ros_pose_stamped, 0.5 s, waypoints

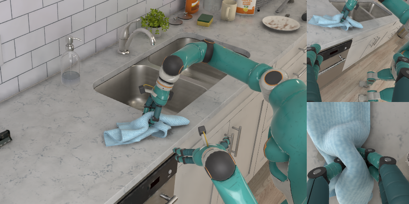R 533 -272 940, 32 0 -95, 8 -100 2, 4, tips 0 -18 145, 12 3 147, -12 4 146. L 450 113 1098, -9 -89 -44, -97 -3 25, 126, tips 0 75 145, 12 -74 147, -12 -74 147. Camera 839 1243 1971, -18 -83 -52, -98 17 5
right_pose: {position: {x: 0.5334, y: -0.2724, z: 0.9399}, orientation: {x: 0.986, y: 0.040, z: 0.162, w: 0.004}}
right_gripper: {position: 0.0037}
right_thumb: {thumb_x: 0.0000, thumb_y: -0.0175, thumb_z: 0.1452}
right_index: {index_x: 0.0115, index_y: 0.0028, index_z: 0.1467}
right_middle: {middle_x: -0.0115, middle_y: 0.0038, middle_z: 0.1462}
left_pose: {position: {x: 0.4504, y: 0.1132, z: 1.0982}, orientation: {x: 0.652, y: -0.542, z: 0.298, w: 0.438}}
left_gripper: {position: 0.1261}
left_thumb: {thumb_x: 0.0000, thumb_y: 0.0752, thumb_z: 0.1454}
left_index: {index_x: 0.0115, index_y: -0.0741, index_z: 0.1465}
left_middle: {middle_x: -0.0115, middle_y: -0.0741, middle_z: 0.1465}

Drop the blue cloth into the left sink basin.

right_pose: {position: {x: 0.5918, y: -0.2536, z: 0.9336}, orientation: {x: 0.986, y: 0.040, z: 0.163, w: 0.005}}
right_gripper: {position: 0.0004}
right_thumb: {thumb_x: 0.0000, thumb_y: -0.0056, thumb_z: 0.1402}
right_index: {index_x: 0.0115, index_y: -0.0082, index_z: 0.1417}
right_middle: {middle_x: -0.0115, middle_y: -0.0052, middle_z: 0.1422}
left_pose: {position: {x: 0.4508, y: 0.1133, z: 1.0981}, orientation: {x: 0.652, y: -0.542, z: 0.298, w: 0.438}}
